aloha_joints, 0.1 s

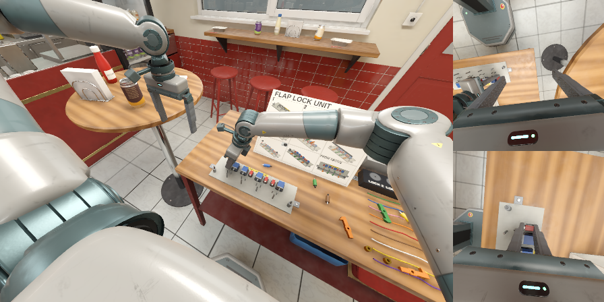R joints 91 -6 -105 91 -92 61 7, 493 223 25, 1 24 -97, 100 -1 1, 25. L joints -17 119 21 126 114 -74 43, 427 407 230, 0 0 -100, 0 100 0, 128. Torso joints 710. Base. Camera 119 38 574, 59 32 -74, 48 -88 0
[-0.305, 2.084, 0.360, 2.200, 1.982, -1.300, 0.745, 1.00, 1.586, -0.098, -1.834, 1.585, -1.601, 1.064, 0.131, 0.19, 0.710, 0.000, 0.000, 0.000]

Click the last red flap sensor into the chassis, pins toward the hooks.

[-0.309, 2.086, 0.361, 2.190, 1.986, -1.302, 0.736, 1.00, 1.566, -0.106, -1.849, 1.563, -1.606, 1.059, 0.119, 0.00, 0.708, 0.000, 0.000, 0.000]
